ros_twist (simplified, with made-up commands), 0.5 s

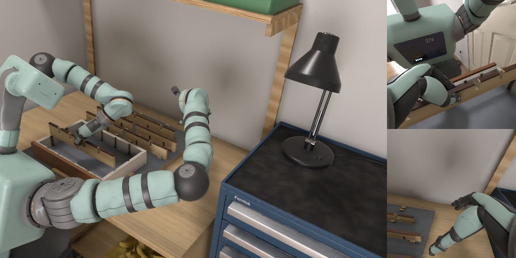R 670 -228 213, 13 53 -84, 97 -26 -2, 81, tips 13 -10 103, 18 89 104, 3 90 105. L 404 50 129, -3 54 -84, 100 6 1, 4, tips 11 -29 105, 14 -44 105, 3 -46 105. Base. Camera -238 -817 839, 72 46 -52, 58 -81 8

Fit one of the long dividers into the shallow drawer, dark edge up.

right_twist: {linear: {x: 0.000, y: 0.000, z: 0.000}, angular: {x: 0.00, y: 0.00, z: 0.00}}
right_gripper: {position: 0.081}
right_thumb: {thumb_x: 0.000, thumb_y: 0.000, thumb_z: 0.000}
right_index: {index_x: 0.000, index_y: 0.000, index_z: 0.000}
right_middle: {middle_x: 0.000, middle_y: 0.000, middle_z: 0.000}
left_twist: {linear: {x: 0.000, y: 0.003, z: -0.024}, angular: {x: 0.01, y: -0.01, z: 0.01}}
left_gripper: {position: 0.000}
left_thumb: {thumb_x: 0.000, thumb_y: 0.000, thumb_z: 0.000}
left_index: {index_x: 0.000, index_y: 0.000, index_z: 0.000}
left_middle: {middle_x: 0.000, middle_y: 0.000, middle_z: 0.000}
cmd_vel: {linear: {x: 0.000, y: 0.000}, angular: {z: 0.000}}
